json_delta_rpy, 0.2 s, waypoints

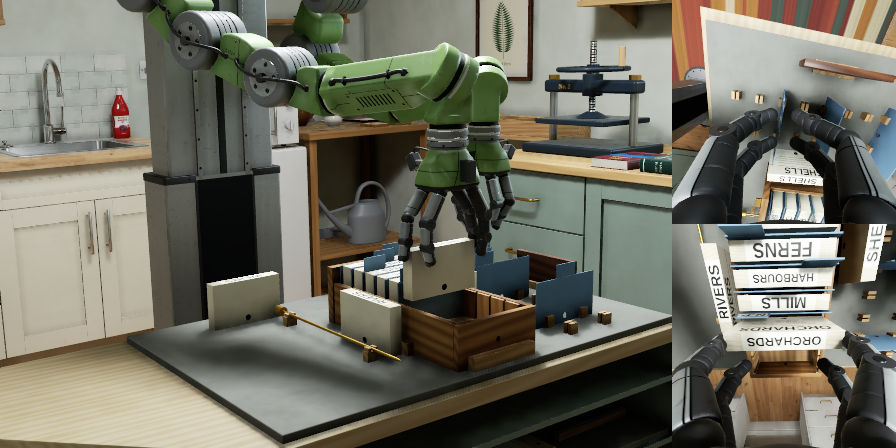R 646 -3 160, 0 0 -100, 0 100 0, 121, tips 18 -69 147, 18 68 147, -18 49 150, -18 -49 150. L 452 256 138, 0 0 -100, 99 15 0, 14, tips 18 15 147, 18 -15 147, -18 -16 147, -18 15 147. Base. Camera 1612 -866 446, -81 56 -19, 57 82 -3

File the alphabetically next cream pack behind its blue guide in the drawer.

{"right": {"position": {"x": 0.1, "y": -0.3, "z": 0.4}, "rotation": {"roll": 0.0, "pitch": -0.1, "yaw": 0.1}, "grip": 0.84, "thumb": {"thumb_x": 0.0, "thumb_y": 11.2, "thumb_z": 2.5}, "index": {"index_x": 0.0, "index_y": -17.3, "index_z": 3.3}, "middle": {"middle_x": 0.0, "middle_y": 0.0, "middle_z": 0.2}, "ring": {"ring_x": 0.0, "ring_y": 0.0, "ring_z": 0.2}}, "left": {"position": {"x": -2.7, "y": -3.1, "z": -1.6}, "rotation": {"roll": -0.1, "pitch": 0.1, "yaw": -7.0}, "thumb": {"thumb_x": 0.0, "thumb_y": -0.8, "thumb_z": 0.0}, "index": {"index_x": 0.0, "index_y": -0.1, "index_z": 0.0}, "middle": {"middle_x": 0.0, "middle_y": 0.5, "middle_z": -0.1}, "ring": {"ring_x": 0.0, "ring_y": -0.3, "ring_z": -0.1}}}
